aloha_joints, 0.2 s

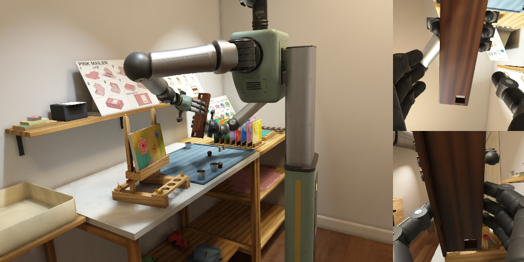R joints 11 56 -59 97 11 67 137, 400 -120 256, 13 90 41, 99 -14 0, 56, tips 0 -37 145, 23 36 147, 0 36 147, -23 36 146. L joints 88 43 -109 120 -13 17 -20, 407 -79 329, -15 -89 -42, 99 -15 -2, 88, tips 0 53 145, 23 -52 147, 0 -52 146, -23 -52 146. Torso joints 857. Base. Camera -269 1330 560, 42 -88 -21, -91 -42 -6
[1.539, 0.755, -1.901, 2.086, -0.233, 0.293, -0.345, 0.70, 0.000, 0.053, 0.145, 0.023, -0.052, 0.147, 0.000, -0.052, 0.146, -0.023, -0.052, 0.146, 0.190, 0.974, -1.028, 1.688, 0.187, 1.169, 2.388, 0.44, 0.000, -0.037, 0.145, 0.023, 0.036, 0.147, 0.000, 0.036, 0.147, -0.023, 0.036, 0.146, 0.857, 0.000, 0.000, 0.000]

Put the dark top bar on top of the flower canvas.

[1.527, 0.745, -1.900, 2.089, -0.224, 0.267, -0.350, 0.70, 0.000, 0.054, 0.145, 0.023, -0.052, 0.146, 0.000, -0.052, 0.146, -0.023, -0.052, 0.146, 0.174, 0.965, -1.015, 1.693, 0.192, 1.169, 2.407, 0.33, 0.000, -0.014, 0.139, 0.023, 0.022, 0.144, 0.000, 0.022, 0.145, -0.023, 0.022, 0.144, 0.857, 0.000, 0.000, -0.001]
